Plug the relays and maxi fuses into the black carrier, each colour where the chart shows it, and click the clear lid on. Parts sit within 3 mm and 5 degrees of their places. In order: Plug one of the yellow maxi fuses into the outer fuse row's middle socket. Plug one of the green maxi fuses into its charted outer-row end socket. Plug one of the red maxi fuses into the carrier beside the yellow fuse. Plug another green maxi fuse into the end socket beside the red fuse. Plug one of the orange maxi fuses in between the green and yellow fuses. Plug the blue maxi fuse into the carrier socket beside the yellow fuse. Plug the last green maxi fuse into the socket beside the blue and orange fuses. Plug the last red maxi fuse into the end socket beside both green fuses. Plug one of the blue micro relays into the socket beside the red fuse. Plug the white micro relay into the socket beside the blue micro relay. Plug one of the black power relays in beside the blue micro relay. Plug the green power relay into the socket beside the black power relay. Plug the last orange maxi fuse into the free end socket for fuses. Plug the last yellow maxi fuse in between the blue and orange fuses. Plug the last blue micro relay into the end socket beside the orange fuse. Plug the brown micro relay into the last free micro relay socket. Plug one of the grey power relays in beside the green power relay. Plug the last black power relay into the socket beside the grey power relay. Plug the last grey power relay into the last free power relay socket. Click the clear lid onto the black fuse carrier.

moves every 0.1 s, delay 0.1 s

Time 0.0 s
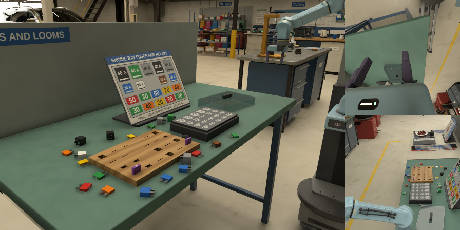C519 R657561655500600500578499438072e729483629

hold
B501500499
B505500498
B509500496
B514500494
B519500491
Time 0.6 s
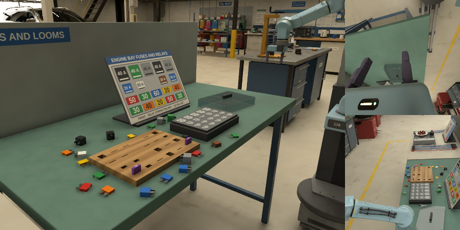C519 R656561654500600499578499437072e728483628

B524500489
B528500487
B533501486
B537502484
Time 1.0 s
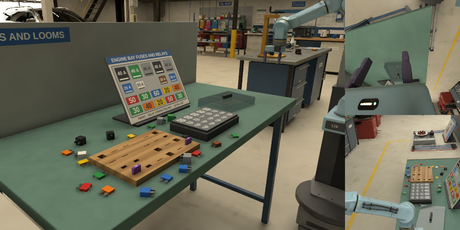C519 R651561650500600499576499435072e722483621

B541502482
B545502480
B549503478
B553505476
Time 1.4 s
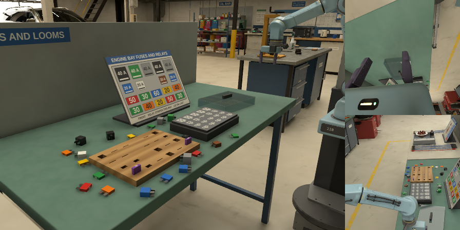C519 R641561641500600499572499431072e711483609

B556506475
B559507474
B562509473
B564511472
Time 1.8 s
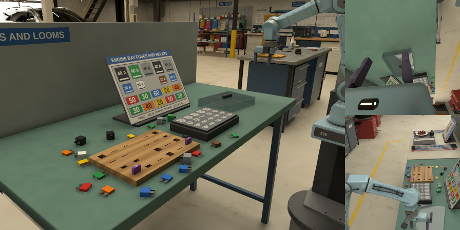C519 R629562630500600499567499426072e696483592

B567512471
B568514470
B569517469
B570518469
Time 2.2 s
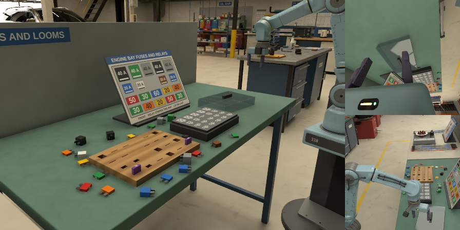C519 R615562615500600499560499420072e678483572

B571520468
B571522468
B571523468
B570525469
